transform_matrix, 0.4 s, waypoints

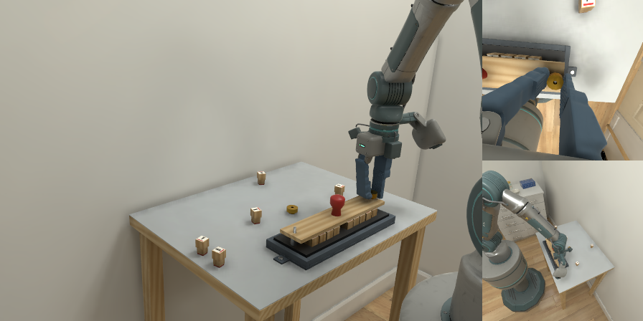R 389 -315 64, 0 0 -100, -33 -94 0, 25. Camera -35 643 494, 63 -70 -34, -74 -67 2
matrix: 0.945 -0.327 0.001 0.389 -0.327 -0.945 -0.002 -0.315 0.002 0.001 -1.000 0.064; gripper: 0.025

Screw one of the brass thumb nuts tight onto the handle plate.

matrix: 0.946 -0.323 -0.003 0.389 -0.323 -0.946 -0.001 -0.316 -0.002 0.002 -1.000 0.064; gripper: 0.035
